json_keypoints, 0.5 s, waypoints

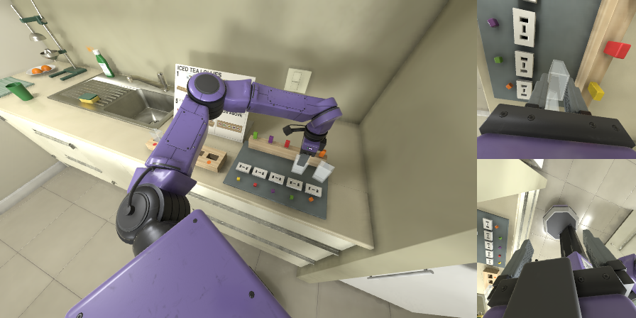R 327 -233 319, 0 0 -100, -57 -82 0, 94. L 560 173 88, 0 0 -100, 91 41 0, 31. Head 46 50. Camera 103 56 567, 44 47 -77, 72 -69 0
{"right": {"points": [327.5, -233.2, 439.3, 360.1, -186.0, 319.5, 294.9, -279.5, 319.1]}, "left": {"points": [560.3, 173.4, 208.0, 583.6, 183.5, 88.0, 536.9, 162.8, 88.0]}, "head": [0.809, 0.872]}

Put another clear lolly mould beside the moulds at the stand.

{"right": {"points": [327.5, -232.9, 439.4, 360.1, -185.8, 319.5, 294.8, -279.2, 319.2]}, "left": {"points": [526.2, 220.9, 253.6, 547.6, 230.2, 133.6, 504.7, 211.1, 133.7]}}
